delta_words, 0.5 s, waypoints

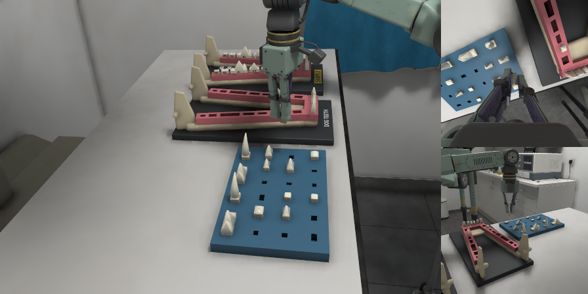R 106 411 817, 0 100 0, 55 0 83, 11. Camera 538, -4 52 85, 100 7 0

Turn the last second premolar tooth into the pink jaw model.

R left 7 down 8 away 113 ccw 28 close 4
